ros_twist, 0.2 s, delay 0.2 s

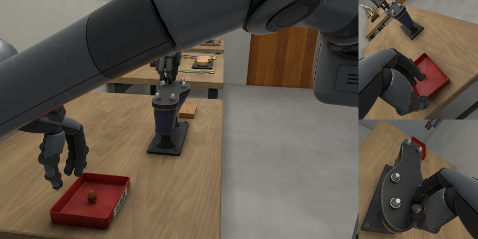R 568 -158 178, 0 1 -100, 9 100 1, 26, tips 16 25 124, 25 68 125, 6 68 125, -13 40 66. L 511 451 137, 0 0 -100, -9 100 0, 30, tips 17 -24 123, 26 -70 125, 6 -70 125, -13 -40 67. Base. Camera 164 837 416, 33 -88 -34, -93 -36 2

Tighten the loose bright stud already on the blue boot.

right_twist: {linear: {x: 0.004, y: -0.004, z: -0.005}, angular: {x: 0.05, y: -0.01, z: 2.00}}
right_gripper: {position: 0.026}
right_thumb: {thumb_x: 0.000, thumb_y: 0.000, thumb_z: 0.000}
right_index: {index_x: 0.000, index_y: 0.000, index_z: 0.000}
right_middle: {middle_x: 0.000, middle_y: 0.000, middle_z: 0.000}
right_ring: {ring_x: 0.000, ring_y: 0.000, ring_z: 0.000}
left_twist: {linear: {x: 0.000, y: 0.000, z: 0.000}, angular: {x: 0.00, y: 0.00, z: 0.00}}
left_gripper: {position: 0.030}
left_thumb: {thumb_x: 0.000, thumb_y: 0.000, thumb_z: 0.000}
left_index: {index_x: 0.000, index_y: 0.000, index_z: 0.000}
left_middle: {middle_x: 0.000, middle_y: 0.000, middle_z: 0.000}
left_ring: {ring_x: 0.000, ring_y: 0.000, ring_z: 0.000}
cmd_vel: {linear: {x: 0.000, y: 0.000}, angular: {z: 0.00}}
